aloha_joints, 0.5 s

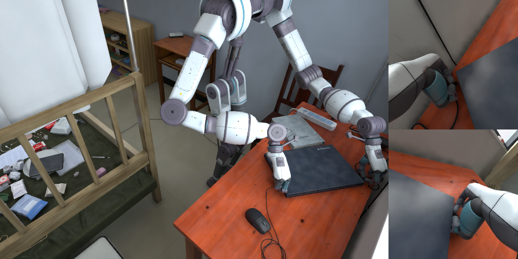R joints 11 48 -30 113 3 -82 87, 525 -378 417, 4 0 -100, 70 -72 2, 2, tips 19 41 133, 27 71 136, 9 56 78. L joints 45 7 -38 65 31 -52 -6, 795 -60 412, 3 -5 -100, -82 57 -5, 0, tips 24 -46 133, 27 -69 136, 9 -55 84. Torso joints 563. Base. Camera 728 -1124 1323, -53 55 -64, 72 69 -1
[0.780, 0.116, -0.667, 1.127, 0.545, -0.902, -0.098, 0.00, 0.024, -0.046, 0.133, 0.027, -0.069, 0.136, 0.009, -0.055, 0.084, 0.186, 0.833, -0.523, 1.971, 0.058, -1.436, 1.514, 0.02, 0.019, 0.041, 0.133, 0.027, 0.071, 0.136, 0.009, 0.056, 0.078, 0.563, 0.000, 0.000, 0.000]

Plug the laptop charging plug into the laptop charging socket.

[0.777, 0.115, -0.668, 1.134, 0.541, -0.905, -0.093, 0.00, 0.026, -0.056, 0.128, 0.030, -0.058, 0.130, 0.009, -0.055, 0.081, 0.186, 0.832, -0.524, 1.970, 0.055, -1.437, 1.515, 0.00, 0.021, 0.051, 0.128, 0.029, 0.062, 0.130, 0.009, 0.056, 0.078, 0.563, 0.000, 0.000, 0.000]
